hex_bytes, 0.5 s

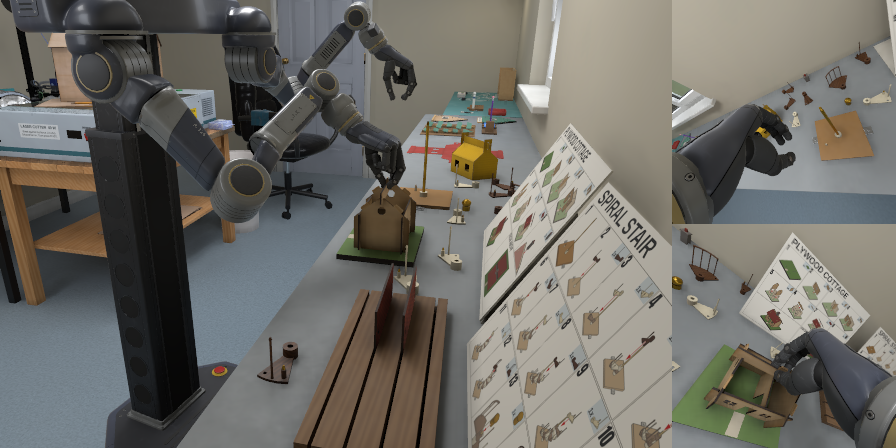R 110 293 1052, 16 99 -5, 94 -16 -30, 0, tips 17 40 123, 28 51 125, 5 53 124, -10 40 59, -20 38 54. L 175 157 1462, 2 100 -2, -100 1 -8, 18, tips 15 -30 125, 23 -63 125, 6 -63 125, -10 -40 66, -21 -39 60. Base. Camera 438, 0 35 94, 100 0 0

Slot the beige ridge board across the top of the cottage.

8017E1897800800800FFF8008008008008008008008008008008008008008008008018067FC800800800D0B800800800800800800800800800800800800800800800800800800
